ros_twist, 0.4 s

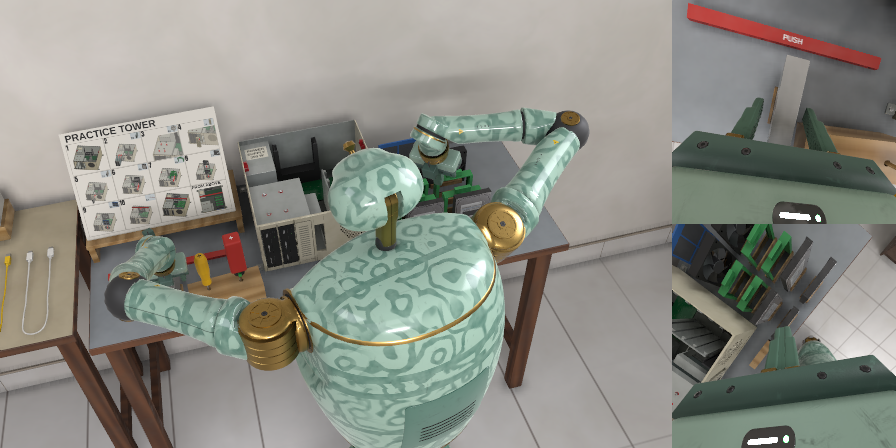R 386 -338 1080, 20 -28 -94, -82 -58 0, 0. L 621 327 861, 40 -9 -91, -24 -97 -1, 56. Base. Camera -684 432 2238, 65 -29 -70, -46 -88 -6

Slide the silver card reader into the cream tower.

right_twist: {linear: {x: 0.000, y: 0.000, z: 0.000}, angular: {x: 0.00, y: 0.00, z: 0.00}}
right_gripper: {position: 0.000}
left_twist: {linear: {x: 0.006, y: -0.001, z: -0.024}, angular: {x: 0.00, y: 0.00, z: 0.00}}
left_gripper: {position: 0.056}
cmd_vel: {linear: {x: 0.000, y: 0.000}, angular: {z: 0.000}}
